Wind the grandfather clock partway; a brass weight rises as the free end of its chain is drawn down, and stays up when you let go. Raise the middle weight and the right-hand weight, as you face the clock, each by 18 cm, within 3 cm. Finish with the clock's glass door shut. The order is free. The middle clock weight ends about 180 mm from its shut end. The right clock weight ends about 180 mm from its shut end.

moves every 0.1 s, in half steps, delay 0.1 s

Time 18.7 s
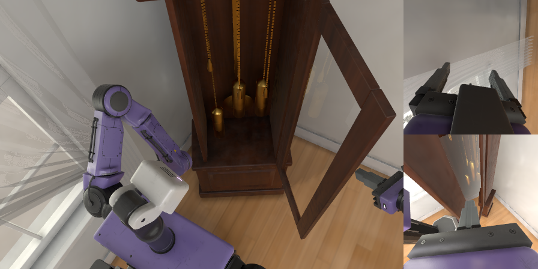C559 R580714342451552570582500557000e570725240 L417791408440558556521578442094e412687396

hold
hold
R487500498500496500500
R475498496500494500500
R458498493500492500500
R447496490500492500500
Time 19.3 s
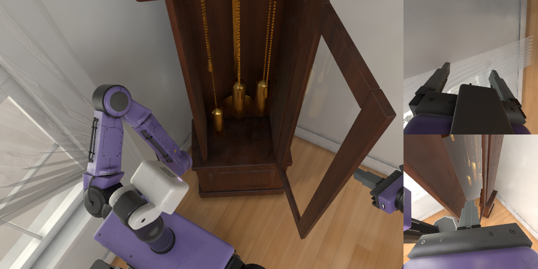C559 R578714342449552569581500559000e570725239 L417791408440558556521578442094e412687396

R435496490499490499500
R427496489499490499500
R414496490499488499500
R403496493499488499500
R391494495499488499500
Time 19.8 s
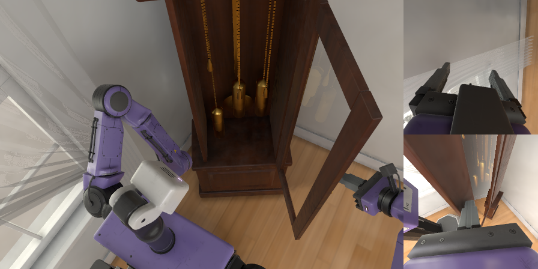C559 R564713340445553565577500564000e568728237 L417791408440558556521578442094e412687396

R383494501499488499500
R374494509499490499500
R366494519499490499500
R363494527497492500500
R363494535497494500500
